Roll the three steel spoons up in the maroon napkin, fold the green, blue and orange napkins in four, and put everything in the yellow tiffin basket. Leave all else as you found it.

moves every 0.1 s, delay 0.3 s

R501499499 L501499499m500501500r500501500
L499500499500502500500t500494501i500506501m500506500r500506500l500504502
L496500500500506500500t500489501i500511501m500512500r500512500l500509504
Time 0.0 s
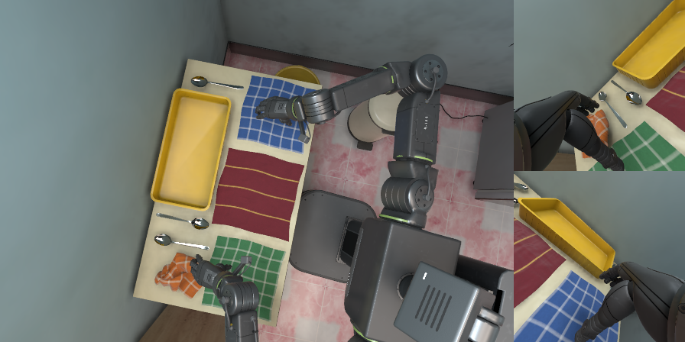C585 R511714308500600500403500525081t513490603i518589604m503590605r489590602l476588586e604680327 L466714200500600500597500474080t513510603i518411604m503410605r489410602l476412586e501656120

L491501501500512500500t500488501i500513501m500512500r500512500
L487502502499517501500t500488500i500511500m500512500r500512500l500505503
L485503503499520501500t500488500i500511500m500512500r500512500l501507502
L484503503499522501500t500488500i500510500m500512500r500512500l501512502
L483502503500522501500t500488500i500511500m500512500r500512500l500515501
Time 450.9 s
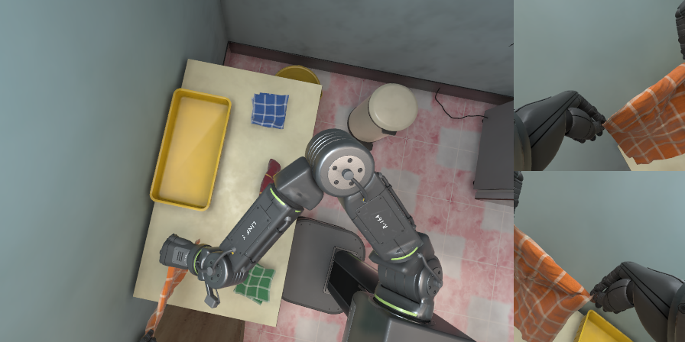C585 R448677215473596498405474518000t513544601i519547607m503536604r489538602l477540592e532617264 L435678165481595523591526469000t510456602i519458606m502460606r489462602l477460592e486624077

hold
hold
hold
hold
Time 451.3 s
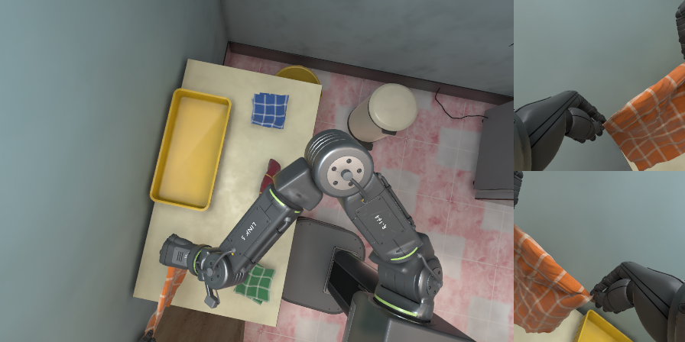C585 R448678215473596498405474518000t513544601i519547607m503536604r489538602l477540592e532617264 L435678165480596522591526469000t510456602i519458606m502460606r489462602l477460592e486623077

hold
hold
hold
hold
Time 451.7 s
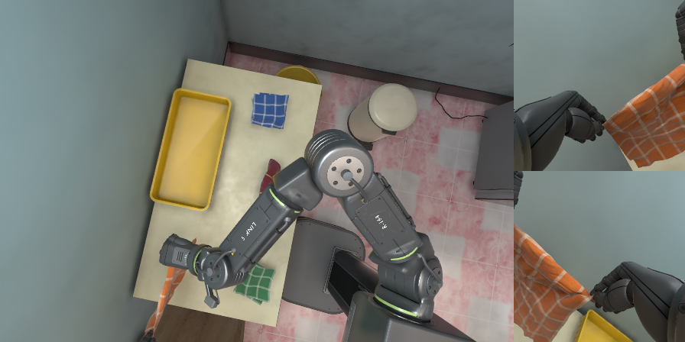C585 R448678215473596498405474518000t513544601i519547607m503536604r489538602l477540592e532617264 L435678165480596522591526469000t510456602i519458606m502460606r489462602l477460592e486623077

hold
hold
hold
hold
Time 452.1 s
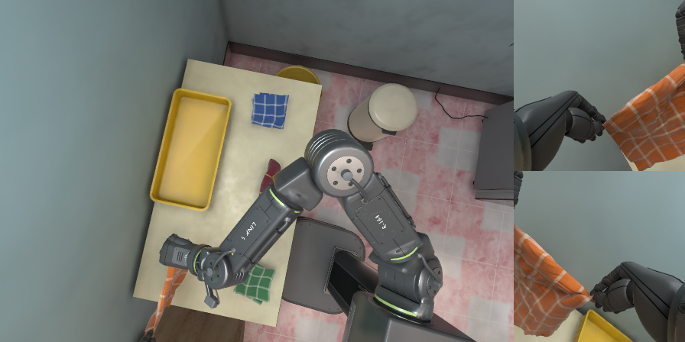C585 R448678215473596498405474518000t513544601i519547607m503536604r489538602l477540592e532617264 L435678165480596522591526469000t510456602i519458606m502460606r489462602l477460592e486623077

hold
hold
hold
hold
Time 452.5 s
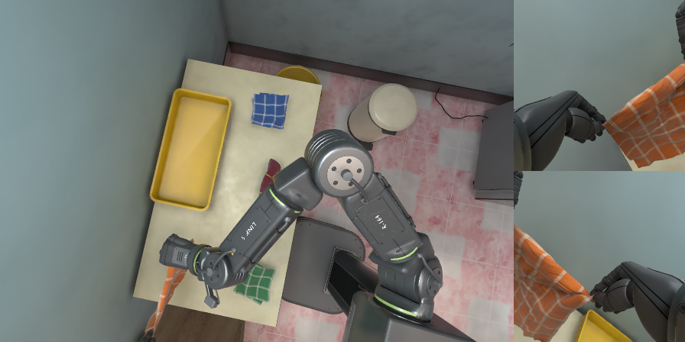C585 R448678215473596498405474518000t513544601i519547607m503536604r489538602l477540592e532617264 L435678165480596522591526469000t510456602i519458606m502460606r489462602l477460592e486623077

hold
hold
hold
hold
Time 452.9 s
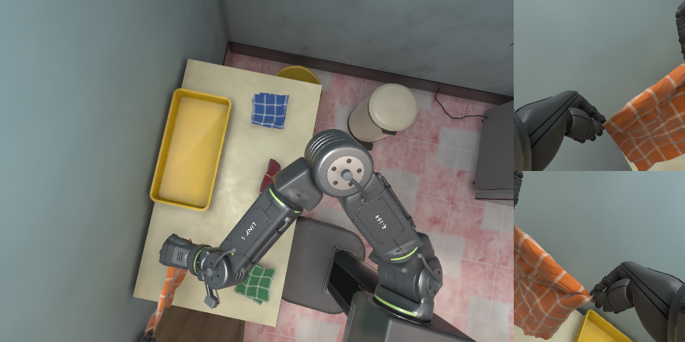C585 R448678215473596498405474518000t513544601i519547607m503536604r489538602l477540592e532617264 L435678165480596522591526469000t510456602i519458606m502460606r489462602l477460592e486623077

hold
hold
R502501500 L501501499
R502507500e499508499 L501507499e499510501
R501517500e499517499 L501516499e499519501
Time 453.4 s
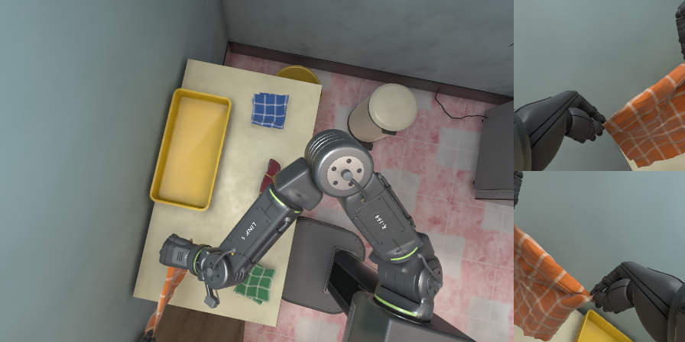C585 R448678215473596498405474518000t513544601i519547607m503536604r489538602l477540592e532617264 L435678165480596522591526469000t510456602i519458606m502460606r489462602l477460592e486623077

R501526501e499526499 L501526500e499527501
R500530501e498531500 L501530500e499531501
R501530500e499531500 L501530500e499530501
R501524500e500527500 L501524500e500527501
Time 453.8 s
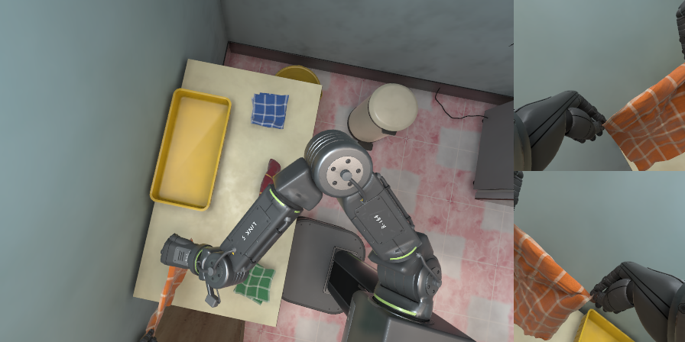C585 R448680215473596498405474518000t513544601i519547607m503536604r489538602l477540592e532619264 L435680165480596522591526469000t510456602i519458606m502460606r489462602l477460592e486626077

R502515500 L501515499e500518501
hold
hold
hold
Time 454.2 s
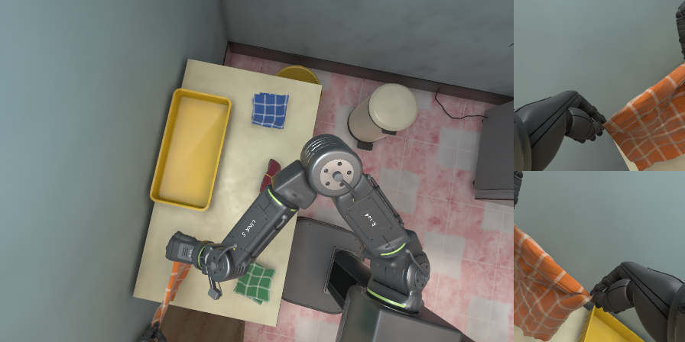C585 R448689215473596498405474518000t513544601i519547607m503536604r489538602l477540592e532629264 L435689165480596522591526469000t510456602i519458606m502460606r489462602l477460592e486635077

hold
L501500500
hold
R501501500 L502500499499500500500
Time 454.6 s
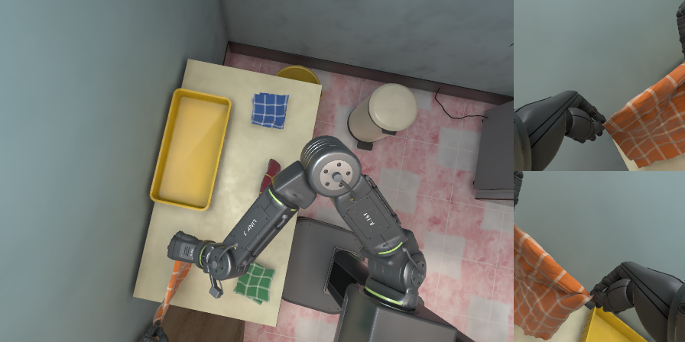C585 R448691215473596498405474518000t513544601i519547607m503536604r489538602l477540592e532631264 L435691165480596522591526469000t510456602i519458606m502460606r489462602l477460592e486637077

R503503500 L503503499
R505507500501501500500 L504506498498500501500
R508510501501501499500 L507510497497500501500
R510513500 L509513495497499501500
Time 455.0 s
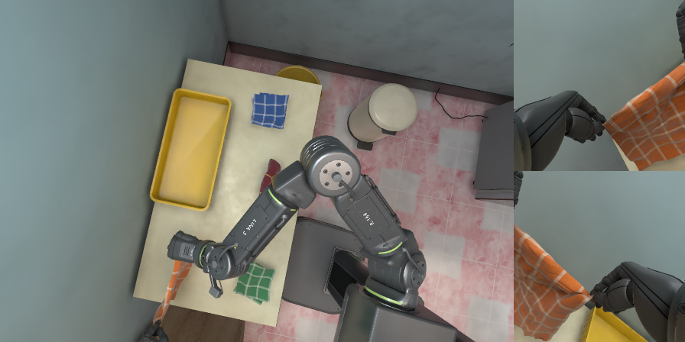C585 R448691215473596498405474518000t513544601i519547607m503536604r489538602l477540592e532631264 L435691165480596522591526469000t510456602i519458606m502460606r489462602l477460592e486637077

R512514500501500499500 L511514494t506480488
R514515498 L513514494498499500500
R515514498 L515513494
R516514497 L516513495
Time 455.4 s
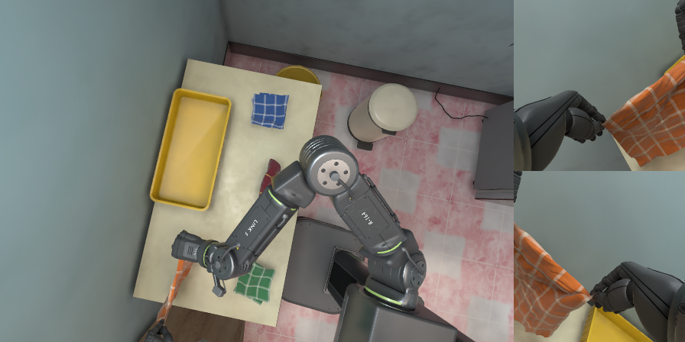C585 R450695215474596499405474518000t513544601i519547607m503536604r489538602l477540592e532632265 L437695164479596519591526469000t511456602i519458606m502461606r489462602l477460592e485638077

R517513497500501499500 L516513495
R517513497e500503501 L515513495500500499500
R516512497500501498500 L515513494499500498500
R516513497500500497500 L515513494499500498500e500504498
